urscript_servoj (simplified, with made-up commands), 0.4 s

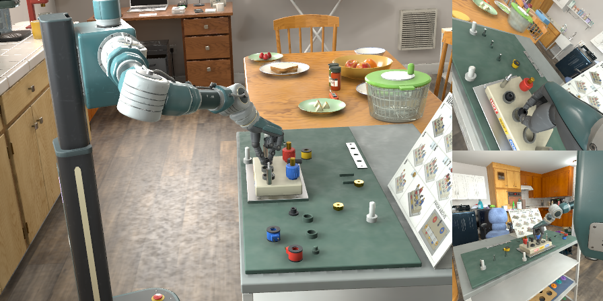R joints 80 98 -101 133 51 -41 41, 395 -307 892, 3 1 -100, 98 18 4, 2, tips 15 34 124, 16 58 126, 7 45 63, -10 43 56, -22 42 51. Torso joints 676. Base. Camera -216 -1800 1548, 29 88 -36, 94 -33 -5
servoj([1.3934, 1.7163, -1.7608, 2.3232, 0.8893, -0.7111, 0.7151])
rq_move(249)
set_thumb([0.015, 0.034, 0.124])
set_index([0.016, 0.058, 0.126])
set_middle([0.007, 0.045, 0.063])
set_ring([-0.010, 0.043, 0.056])
set_little([-0.022, 0.042, 0.051])
set_torso([0.676])
set_base([0.000, 0.000, 0.0000])

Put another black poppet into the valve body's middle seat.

servoj([1.3803, 1.7048, -1.7733, 2.3057, 0.8786, -0.6913, 0.7229])
rq_move(254)
set_thumb([0.018, 0.047, 0.120])
set_index([0.018, 0.045, 0.122])
